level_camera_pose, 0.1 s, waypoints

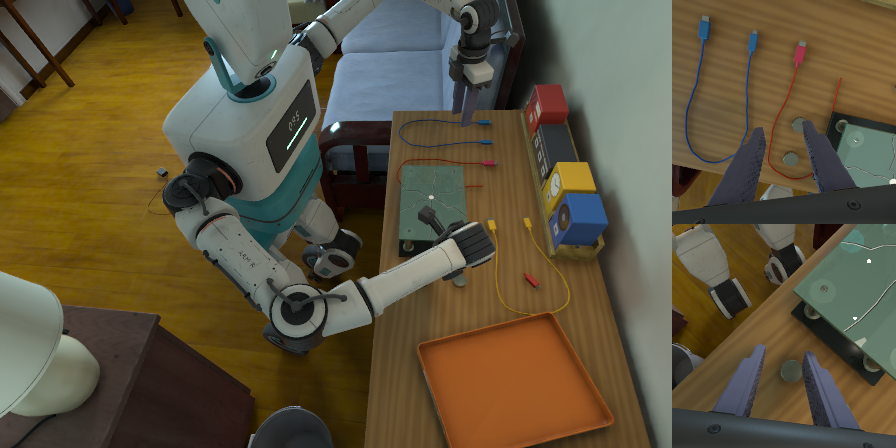R 93 786 422, -25 90 35, 88 6 47, 44. L 250 685 810, 0 100 -1, 24 -1 -97, 44. Base. Camera 861, -10 81 58, 99 12 0
R523697356475590535588506547044 L562671452500600499524499403044 B500500500

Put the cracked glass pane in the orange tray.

R523696356473588540591509542044 L563671453500600500524499403044
